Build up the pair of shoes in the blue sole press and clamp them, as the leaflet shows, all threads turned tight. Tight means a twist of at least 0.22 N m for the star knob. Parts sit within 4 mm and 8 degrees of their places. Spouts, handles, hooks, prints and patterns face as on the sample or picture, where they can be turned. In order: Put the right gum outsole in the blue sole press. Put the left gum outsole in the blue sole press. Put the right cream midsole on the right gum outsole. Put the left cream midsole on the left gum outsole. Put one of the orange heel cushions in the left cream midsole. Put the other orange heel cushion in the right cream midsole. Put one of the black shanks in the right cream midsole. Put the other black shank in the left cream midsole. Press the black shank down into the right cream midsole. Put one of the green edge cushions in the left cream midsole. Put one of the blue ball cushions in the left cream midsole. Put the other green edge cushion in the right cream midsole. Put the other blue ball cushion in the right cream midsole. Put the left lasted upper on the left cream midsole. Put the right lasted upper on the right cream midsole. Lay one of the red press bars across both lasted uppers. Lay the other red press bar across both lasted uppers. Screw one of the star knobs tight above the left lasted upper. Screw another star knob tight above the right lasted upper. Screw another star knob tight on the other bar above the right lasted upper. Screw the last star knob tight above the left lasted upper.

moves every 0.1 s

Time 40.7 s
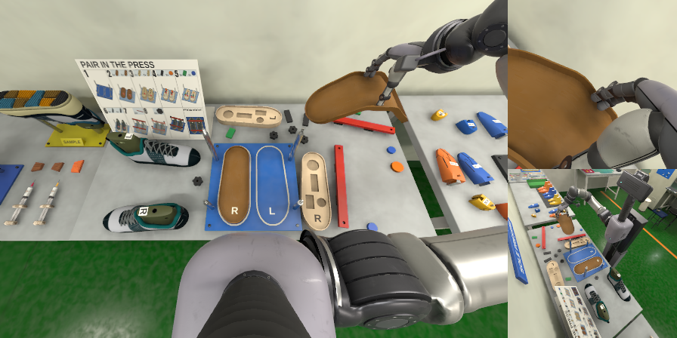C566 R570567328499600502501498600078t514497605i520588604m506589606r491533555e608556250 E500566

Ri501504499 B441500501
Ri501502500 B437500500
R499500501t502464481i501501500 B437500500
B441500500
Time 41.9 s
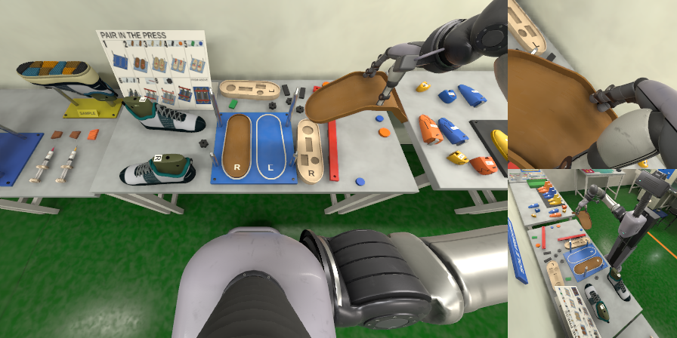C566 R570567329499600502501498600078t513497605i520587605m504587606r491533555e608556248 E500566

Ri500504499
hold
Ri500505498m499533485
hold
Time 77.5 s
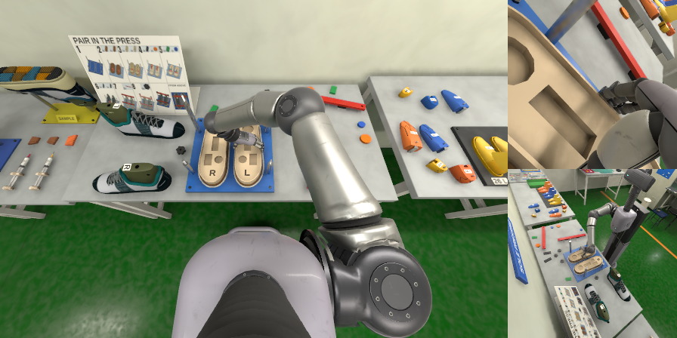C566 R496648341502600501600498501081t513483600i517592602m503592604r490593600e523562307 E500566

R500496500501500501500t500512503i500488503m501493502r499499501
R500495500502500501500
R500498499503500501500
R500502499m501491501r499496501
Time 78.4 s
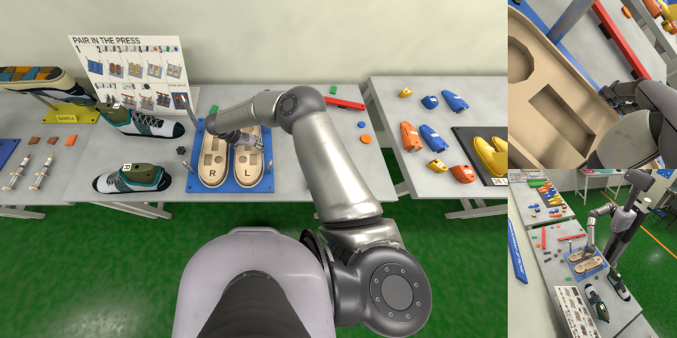C566 R496649341501600504600499501081t514483600i518592602m503592604r489593600e523561307 E500566

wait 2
Rt499506502i500494502m500496501r500499500
Rt500501500i500501500m500501500r500500499
Rt500499499i500502499m500502499r500502499
Rt498498498i500503498m500503498r500503498
R500499500t500497498i500503497m500504497r500504498
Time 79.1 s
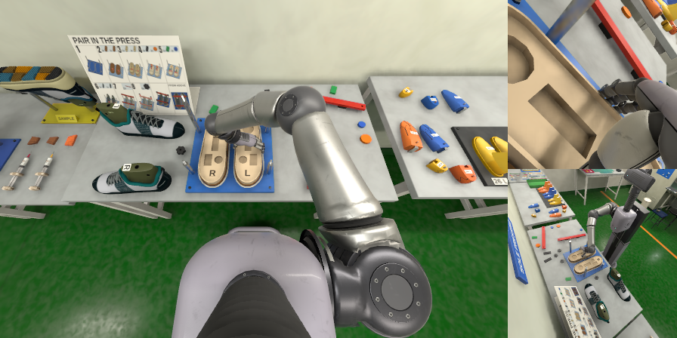C566 R496649340501600504600499501081t513480598i518595601m503595603r489596599e523561307 E500566

Rt499495497i500506496m500508495r500506496
Rt499496497m500506496
R500497499t499499499
R500489499
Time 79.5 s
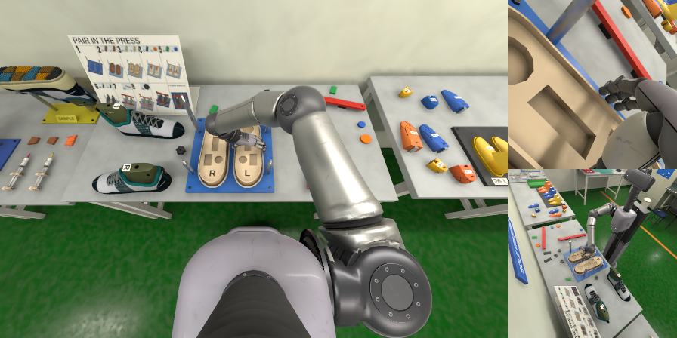C566 R496649340501600504600499501081t513477596i518600597m503601599r489601595e523561307 E500566

R501479499e506486500
R507468500500497500500e515477500
R518462501500494500500e524468499
R537461504500490500500e539463498
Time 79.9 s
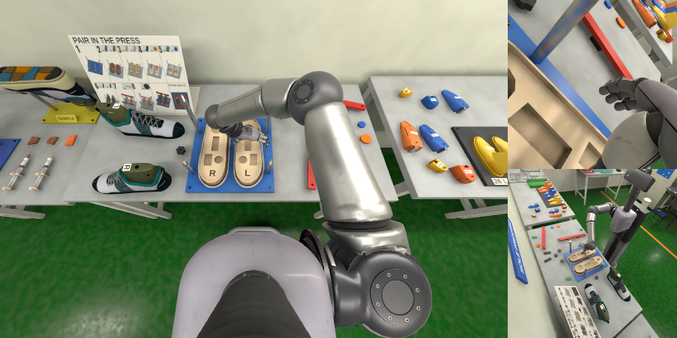C566 R500638341501600504600499505081t513478596i518600597m503601598r489601595e528554306 E500566

R555465506499488500500e551460494
R569472508499486500500e560463490
R576478508499486500500e563469486
R578483508499486500500e564476482
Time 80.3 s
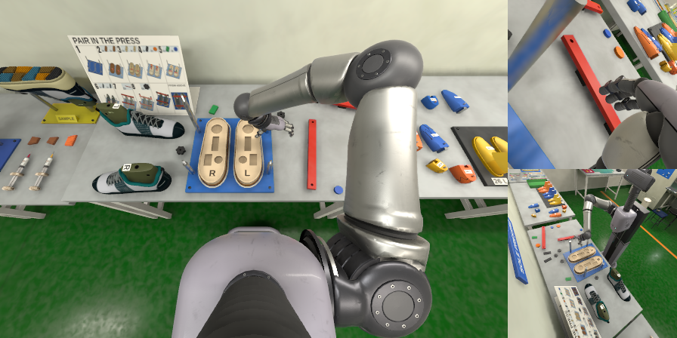C566 R523629344500600504598500521081t513478596i518600597m503601598r489601595e546542303 E500566

R578487508499486500500e563482478
R579491509499486499500e560487474
R579494509500486499500e557492471
R579496509500487499500e555497469
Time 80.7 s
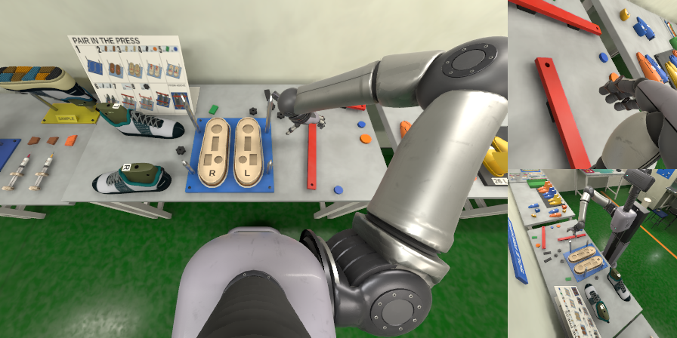C566 R550626347499600503593500537081t513478596i518600597m503601598r489601595e567536295 E500566

R579498509500487500500e552501467
R579500509499487500500e548505467
R579502509499486499500e544509467
R579504509500486499500e539513469
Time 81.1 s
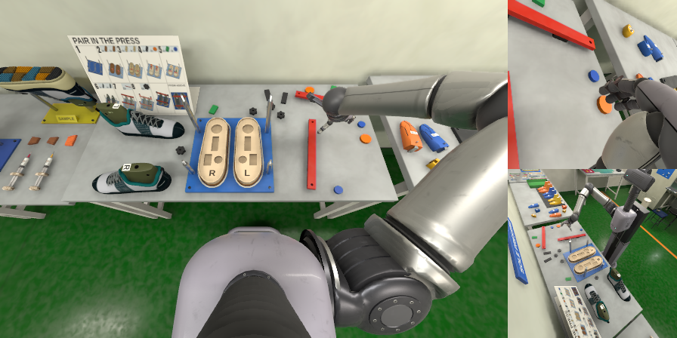C566 R578626350499600501586501552081t513478596i518600597m503601598r489601595e584537283 E500566

R579506509500486499500e534516471
R579509509500486499500e529519475
R578512509500486499500e524522481
R577518508500486499500e518525490
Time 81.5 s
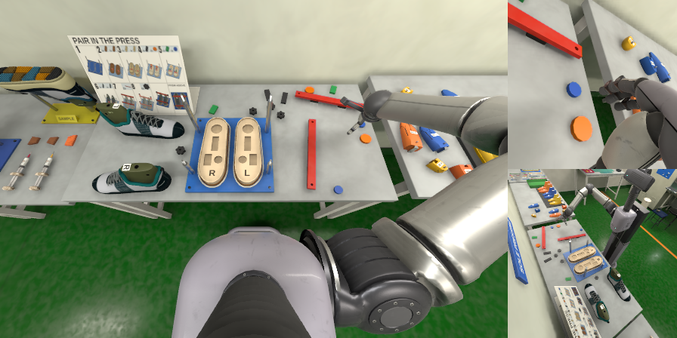C566 R608631353498600501574501567081t513478596i518600597m503601598r489601595e596546274 E500566

R573524508500486499500e513529497
R561531507500486499500
R545534506500488499500
R526526503500492499500
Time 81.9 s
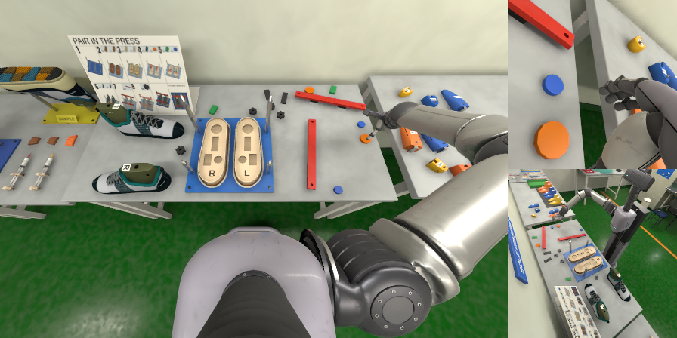C566 R625641355499600500565501576081t513478596i518600597m503601598r489601595e598553275 E500566

hold
hold
hold
hold
hold
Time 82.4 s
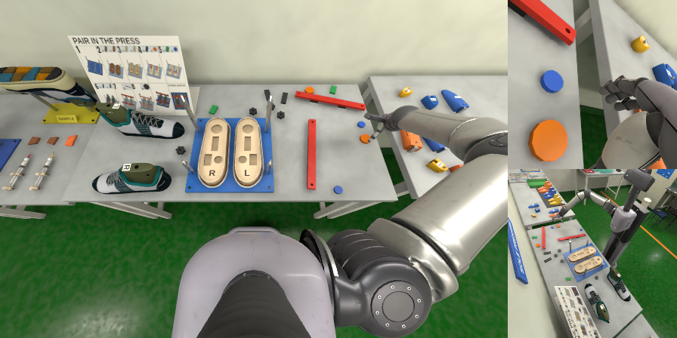C566 R627643355499600500563500578081t513478596i518600597m503601598r489601595e598556276 E500566

hold
R498500500
R497500500
hold
R498499500
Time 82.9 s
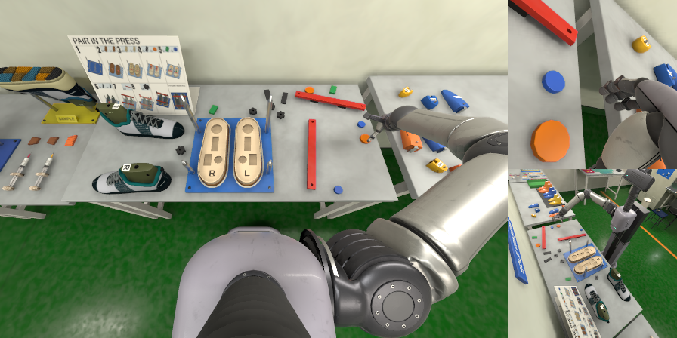C566 R626643355499600500563500577081t513478596i518600597m503601598r489601595e597556277 E500566

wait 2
Ri500500501
Rt500503502i500497503m500498501r500493503
Rt501506504i501493505m501495503r500464503
Rt500510506i502490506m502491506r502438482
Rt502509505i502491505m502490506r502444461
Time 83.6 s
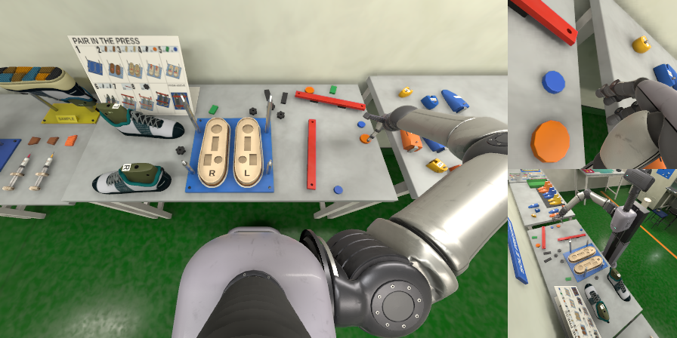C566 R626643355499600500563500577081t513483600i519595602m504597601r488564597e597556277 E500566

Rr504470462
Rt500504501
hold
Rr500500495
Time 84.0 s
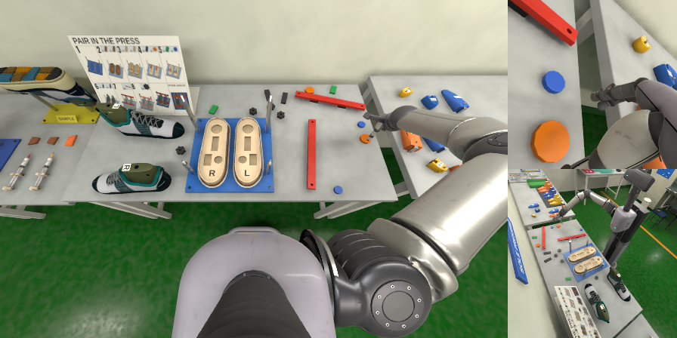C566 R626643355499600500563500577081t513490603i520589604m505589605r492534559e597556277 E500566

hold
hold
hold
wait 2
R499512500500497499500t500511502i500493501m500495500
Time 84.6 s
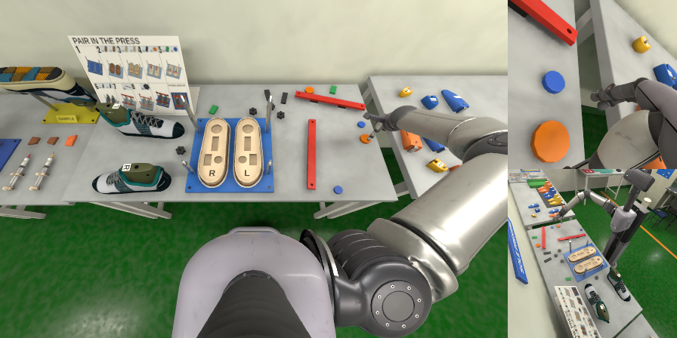C566 R626643355499600500563500577081t513490603i520589604m505589605r492534556e597556277 E500566

R499524500501494499500
R498530500i500494500
R499527500t500505500i500496500m500495500
R498520500500499500500t500504500i500495500m500495500
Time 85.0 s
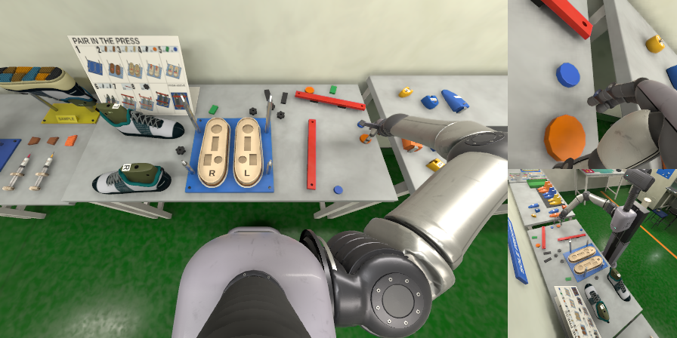C566 R626653356500600501559499581067t513502605i520580605m505583605r492534556e595562281 E500566

R499515500t500504500i500495500m500495500
R499508500t500504500i500495500m500495500
Rt500504500i500495500m500495500
R499500499i500495500m500495500
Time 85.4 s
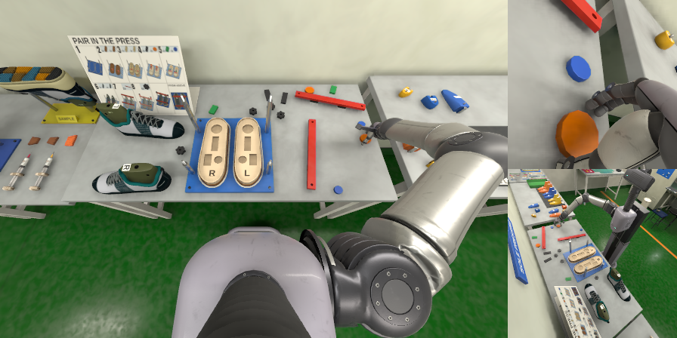C566 R626656356500600500559500581058t513506605i520574605m505577605r492534556e595564282 E500566

Rt500504500i500495500m500495500
Ri500495500m500495500
Rt500503500i500495500m500495500
Rt500503500i500495500m500495500
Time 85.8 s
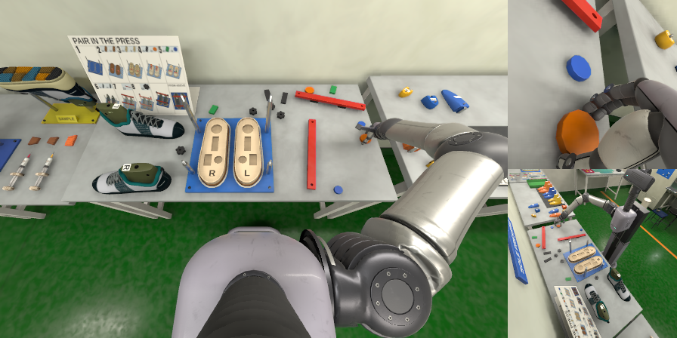C566 R626656356500600500559500581048t513509605i520568605m505571605r492534556e595564282 E500566

Rt500504500i500495500m500495500
Rt500499500i500499500m500495500
Ri500501500m500495500
Ri500501500m500495500
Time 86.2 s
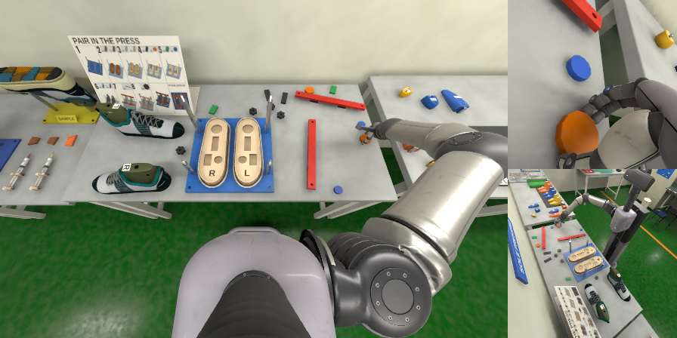C566 R626656356500600500559500581045t513509605i520566605m505566606r492534556e595564282 E500566

R499497499t500504500i500498500m500499500
R499490499t500509499i499495499m500499499r500500498
R498481500t500514498i499494499m500497498
R492468504500499500500m500495498r500500497
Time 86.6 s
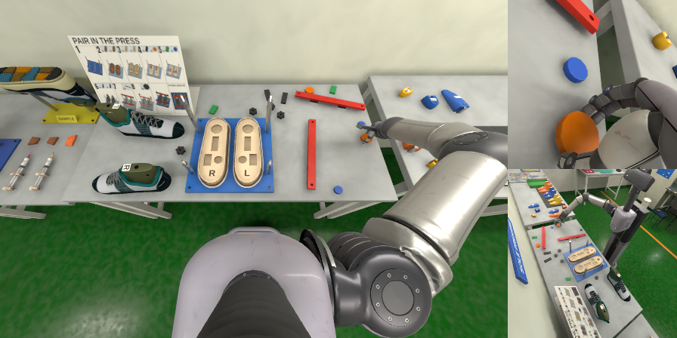C566 R626654356500600500559500581042t513511604i520565605m505566605r492534554e595562281 E500566

R484457508500498500500i500493500m500493499e506478487
R469449516500497500500t501511499r500500498
R454447523500497500500r500500498
R441451527500496500500t501509499i499494499m500495499r500500498
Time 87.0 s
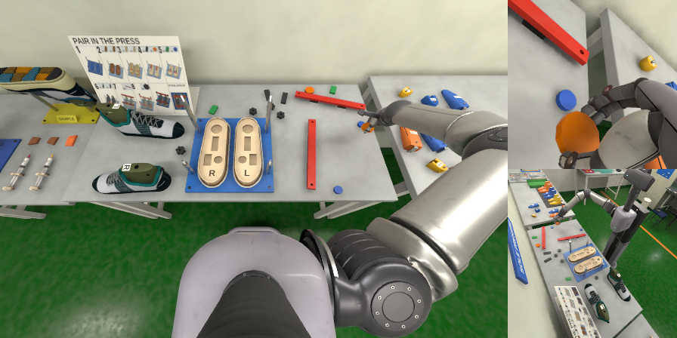C566 R618638361500600501557500582040t513511604i520564606m505564605r492534552e595553278 E500566

R433457527500496500500t501508499i499496499m500496499r500500498
R427463524500495500500r500500498e477476517
R424468521500495500500r500500498e474478518
R421473515500495500500r500501498e473480517
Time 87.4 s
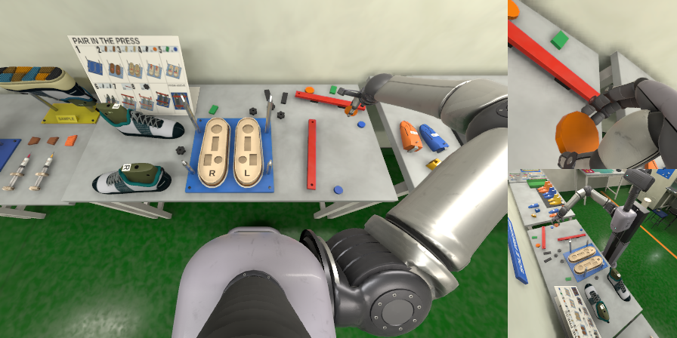C566 R595625370500600500552500585041t513511604i520564605m505564605r492534549e588544283 E500566

R419477510500495500500t500510499i500495499m500495499e470480517
R417482503500495500500t500512499e470481515
R417485497500495500500t500510500r500501499e469482514
R422489490500495500500t501511499e471483511
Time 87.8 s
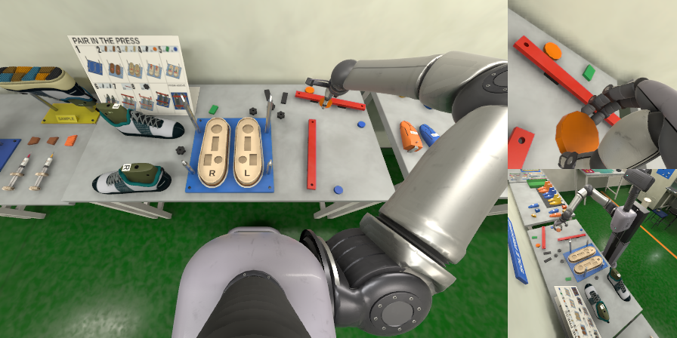C566 R567618372500600501547499588041t513511604i520564605m505564605r492535548e578537289 E500566

R432492487500496500500t501512499i499494500e474485508
R455495488500497500500
R477497493t501510499i499495500
Rt501508499i499496499m500496499
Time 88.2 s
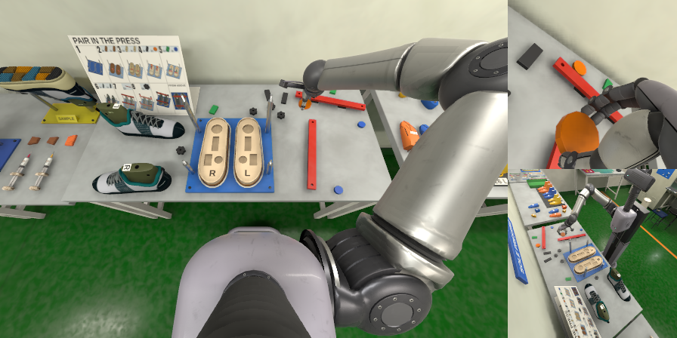C566 R549616369501600501544499590041t513511605i520564606m505564605r492536547e571533291 E500566

hold
hold
B504500500
B514500500
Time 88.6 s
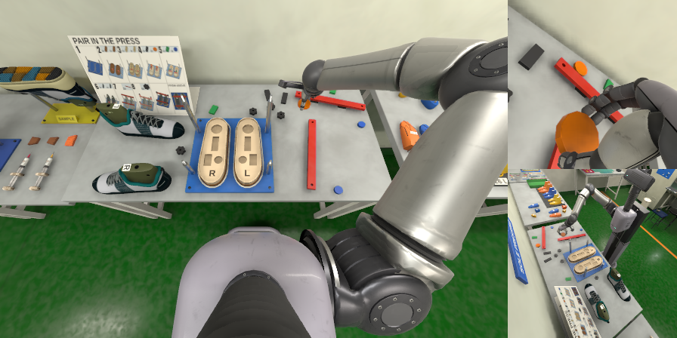C566 R549616369500600501544499590041t513511604i520564605m505564605r492536547e571533292 E500566

B528500500
Rt500511499i500495500m500495499 B542500499
Rt500512499 B553500499
Rt500510499 B560501499
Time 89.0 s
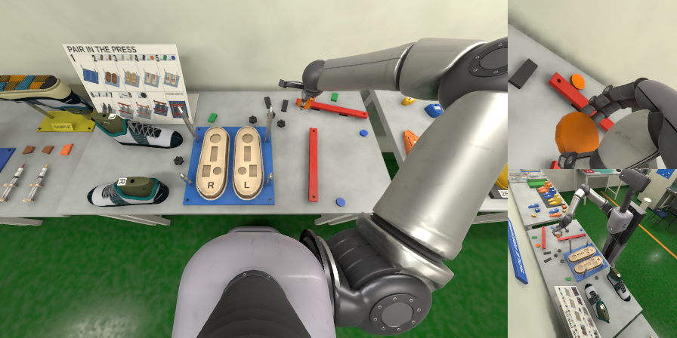C566 R549616369500600501544499590041t513511604i520564606m505564605r492536547e571533292 E500566

Rt500508499i500496499m500496499 B564501499
B563500499
B559500499
B550500499
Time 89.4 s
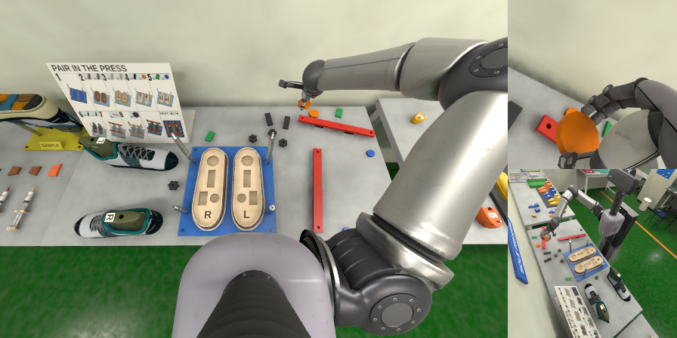C566 R549617369500600500544500590041t513511604i520564605m505564605r492536547e571533290 E500566

B539500499
B525500500
R499497496 B511500500
hold
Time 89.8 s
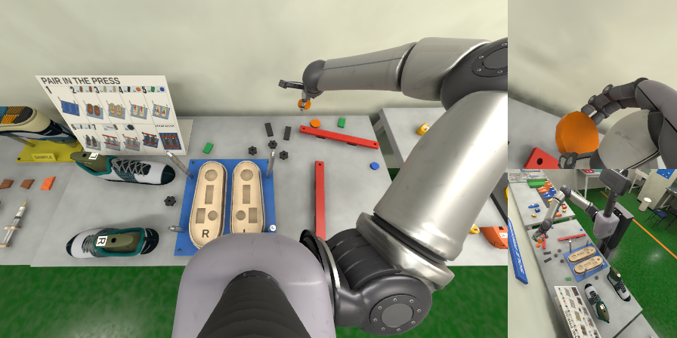C567 R549617368500600500544500590041t513511604i521564605m505564605r492536547e571533289 E500566

hold
hold
hold
hold
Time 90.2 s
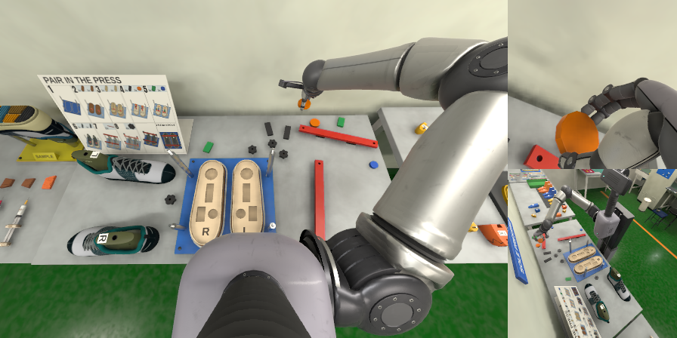C566 R549616369500600501544499590041t513511604i521564605m505564605r492536547e571533291 E500566

hold
hold
R479500495500499500500t501509500i499496500
R459502491500497500500
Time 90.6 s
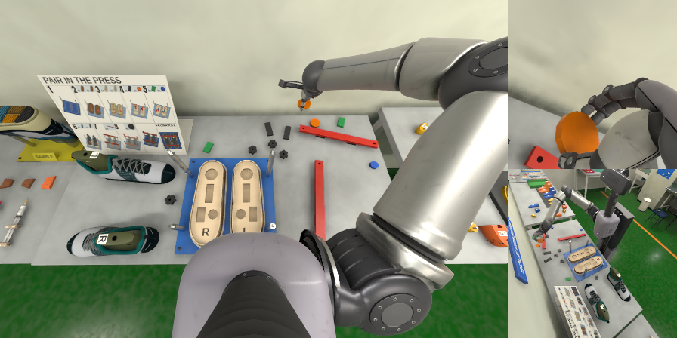C566 R548616369500600501544499590041t513511604i520564605m505564605r492536547e570533291 E500566

R439504483500496500500
R431506475500495500500e468494510
R431508466500496500500e468494508
R434509459500495500500e468495507
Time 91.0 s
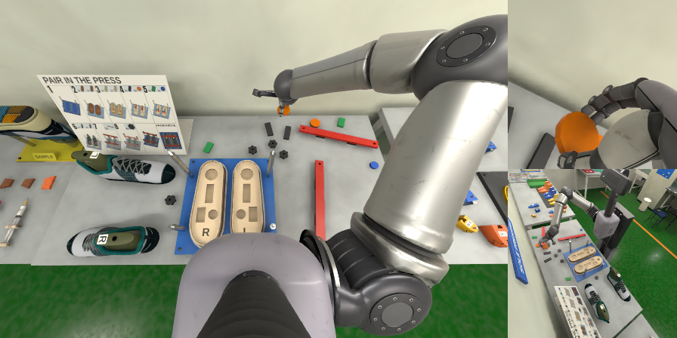C566 R527619362500600501539499592041t513511605i520564606m505564605r492536547e560531295 E500566

R439511452500495500500t501510499i499495499e467494505
R444513447500495500500t501509499i499496499e468494503
R450515441500496500500e469496502
R457517437500496500500
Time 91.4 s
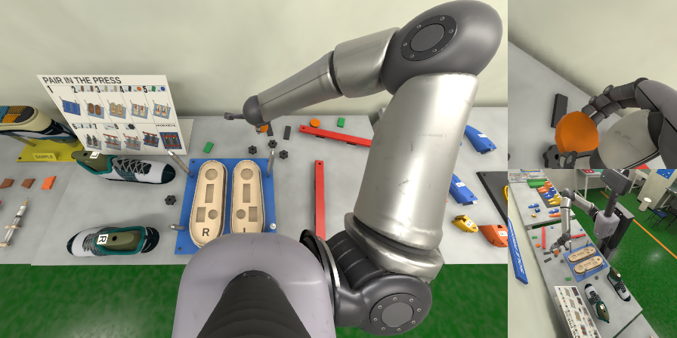C566 R507623345500600501534499594041t513511605i520564605m505564605r492536547e549529296 E500566

R465520433499496500500
R473524432499496500500
R481529435499496501500t500510499i500495500m500495499e470511507
R487534442500496501500t500512498i500494499e470520511
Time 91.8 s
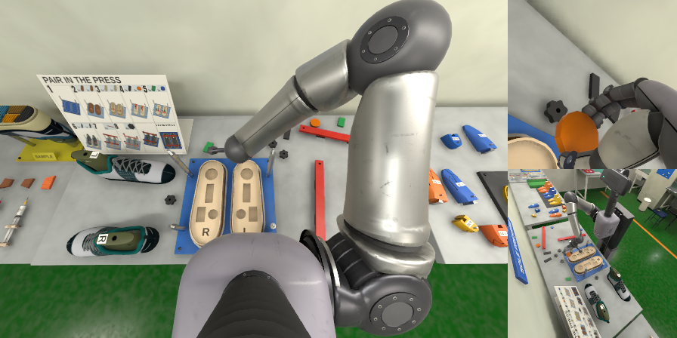C566 R496631323500600500529499596041t513511605i520564605m505564605r492536547e538530298 E500566

R493535458t500510499
R497534474499498500500t500508499i500496499m500496499
R499523489
hold
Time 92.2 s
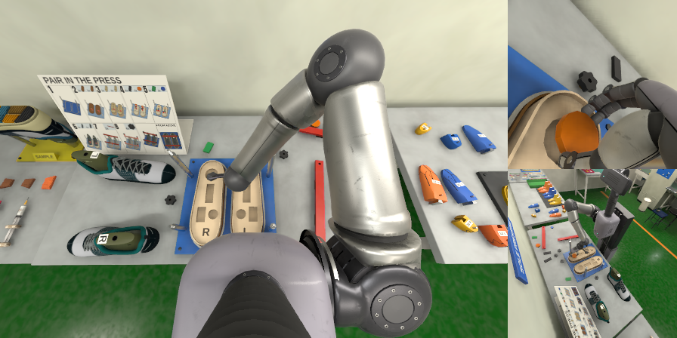C566 R494643311500600500527500596041t513511605i520564605m505564605r492536547e530538302 E500566

Ri499496500
R500500499
Rt500510499i499495500
Rt500508499i500496499
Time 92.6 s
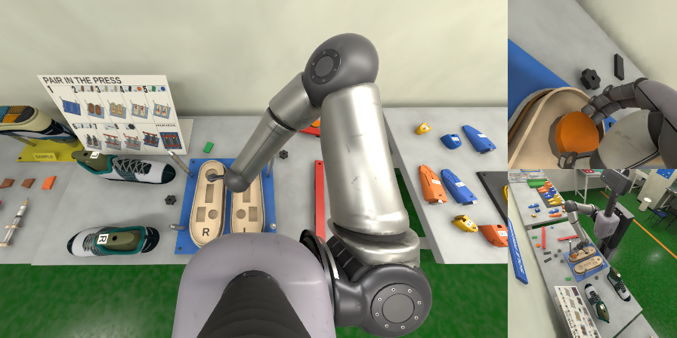C566 R494643311500600500527500596041t513511605i520564605m505564605r492536547e530539302 E500566

R500503501
R501507502501501500500
R501510501t501509499i499496500
R501509500t501511499i499495500m500495499
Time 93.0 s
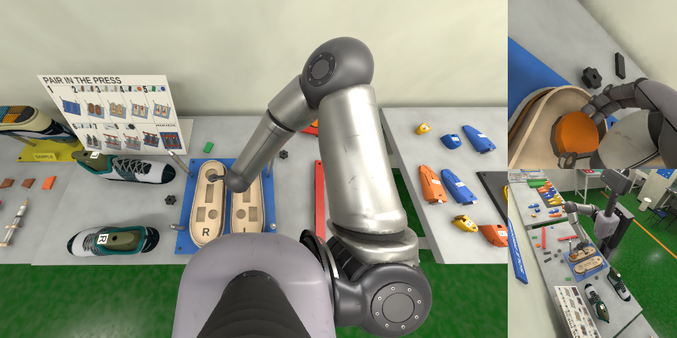C566 R495645312500600500527500596041t513511604i520564605m505564605r492536547e529540302 E500566

R500506500t501512499
Rt500510499
Rt500508499i500496499m500496499
hold
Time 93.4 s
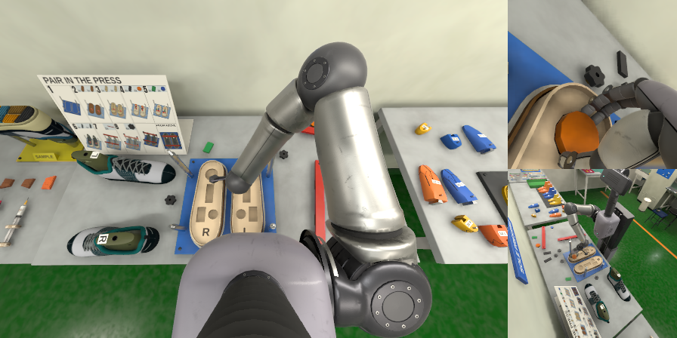C566 R495647312500600501527499596041t513511604i520564605m505564605r492536547e528542303 E500566

hold
hold
hold
R501500499t501511499i499495500
Rt501512499m500495499
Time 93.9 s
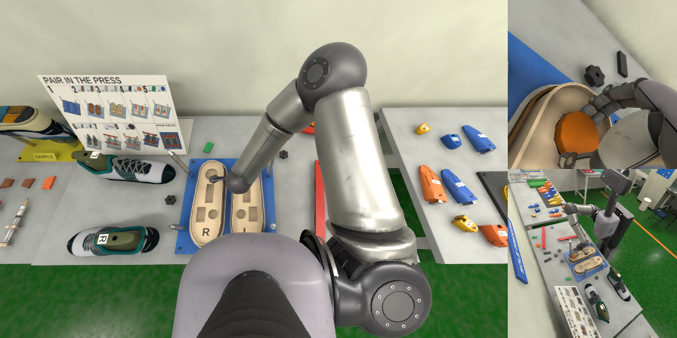C566 R495647312500600501527499596041t513511604i520564605m505564605r492536547e528542303 E500566

hold
Rt500508499i499496499m500496499
hold
hold
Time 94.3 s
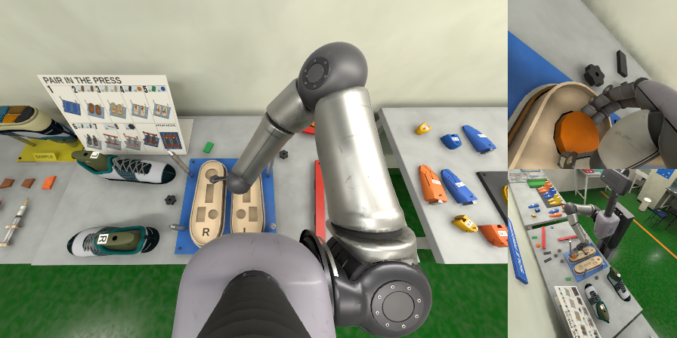C566 R495647312500600501527499596041t513511604i520564605m505564605r492536547e529542303 E500566

Rt500504500i500498500m500498500
R499501499t500501500i500500501m500500501
Rt500499500i500502500m500502500
Rt500498500i500503500m500503500
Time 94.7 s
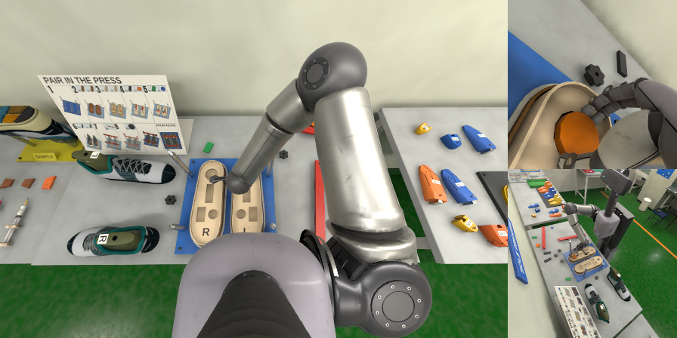C566 R495647312500600501527499596044t513509604i520566605m505565605r492536547e528542303 E500566

Rt500497500i500504500m500505500
R499499500t500492500i500510500m500510500r500499502
R500491500t500489500i500513500m500514500r500499504
R500480501500501500500t500492500i500512499m500513500r500498505
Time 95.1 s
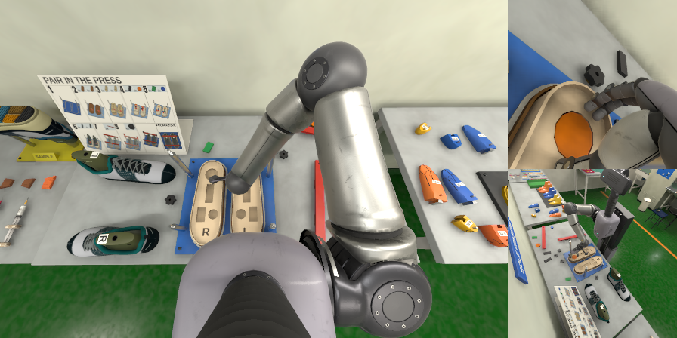C566 R495646312500600501527499596060t513502604i520575606m505574605r492535549e529541303 E500566

R502466507500503501500t500498500i500504500m500505500r500499505
R505455515500507502500t500502500i500499500m500499500r500499504
R513451530501512502500m500497500r500500503
R520451543501516503500i500498500e541472484
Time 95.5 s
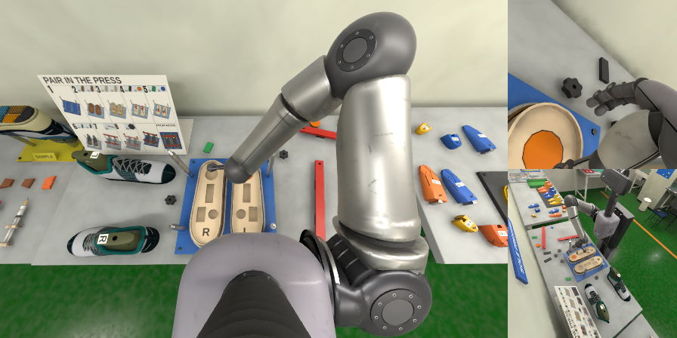C566 R497633316498600501534500594065t513501604i520578605m505579605r492534554e536531298 E500566

R528458554502518504500e543482487
R535465559502519504500e541491490
R542474560502520504500
R547481559502521503500
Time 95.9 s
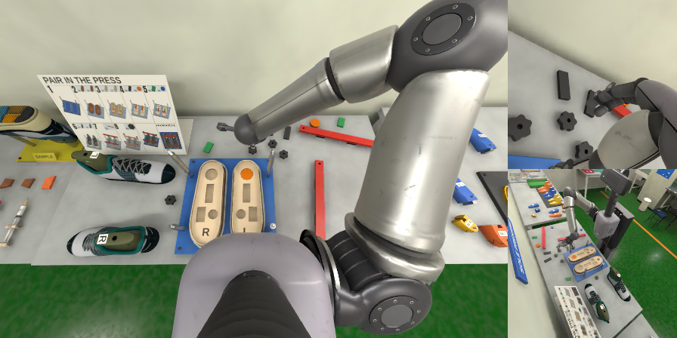C566 R508620335494600504554500584064t513501604i520577605m505578605r492534555e550526294 E500566

R552487556503521503500
R556493553504521503500e526511501
R560498549504521503500e526515503
R564503545504522503500e524518504
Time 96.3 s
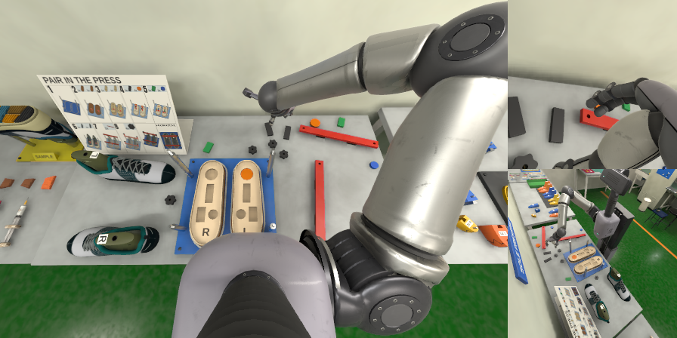C566 R527617354492599509573500568064t513501604i520577605m505578605r492534555e559529294 E500566

R566508540504521503500e521519504
R567512536504521502500e519521505
R568519531504520502500e517524506
R567525526504520501500e514527508
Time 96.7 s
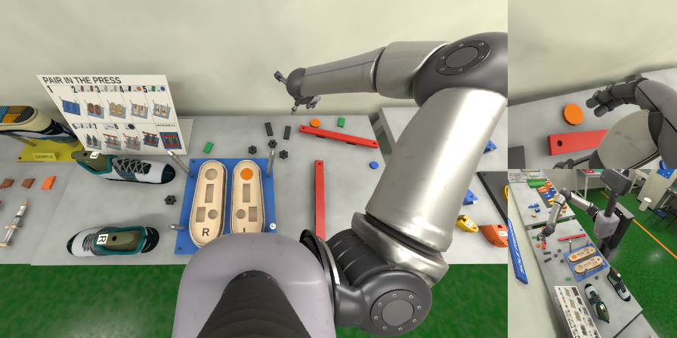C566 R553622369491598516589501545064t513501604i520577605m505578605r492534555e567539296 E500566

R565534521505519501500e512532510
R558541517505518501500e509536511
R545547512504515501500
R529547508503512500500
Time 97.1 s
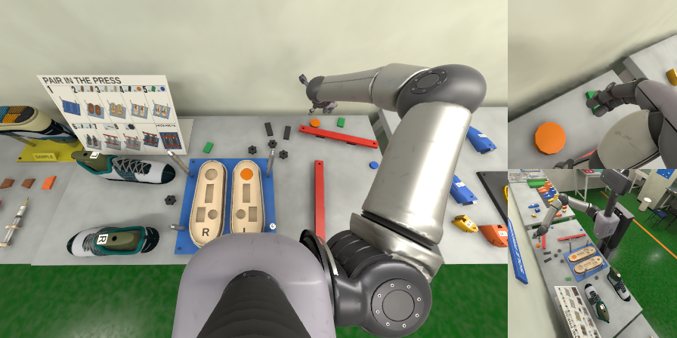C566 R570635374493598521596501528064t513501604i520577605m505578605r492534555e569548299 E500566

R514533504502507500500
hold
hold
R500499499
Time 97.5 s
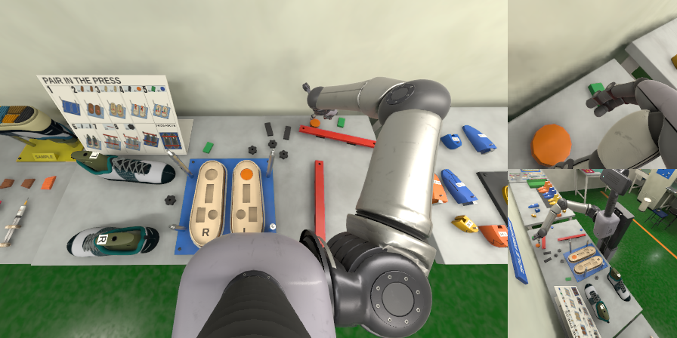C566 R574643375494597523598500522064t513501604i520577605m505578605r492534555e568555301 E500566

hold
R499500500500501500500t500501500
R497503500500506500500t500505500i500498500m500497500
R496507500500512500500t500502500m500498500
